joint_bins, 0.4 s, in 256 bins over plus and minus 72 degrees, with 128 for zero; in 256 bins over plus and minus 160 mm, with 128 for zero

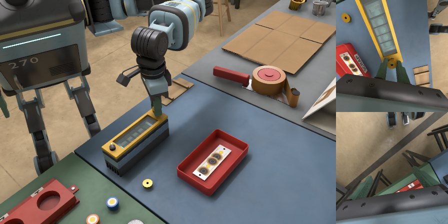R joints 140 47 -85 127 -71 96 -98, 394 -178 157, 0 0 -100, 0 100 0, 110. L joints 137 53 -96 107 -81 92 -42, 505 265 105, 0 0 -100, -99 11 0, 23. Torso joints 297. Base. Camera 1181 37 715, -70 27 -66, 40 91 -5

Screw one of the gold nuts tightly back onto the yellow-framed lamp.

128 128 128 128 128 128 128 255 125 128 132 128 127 130 43 43 128 128 128 128
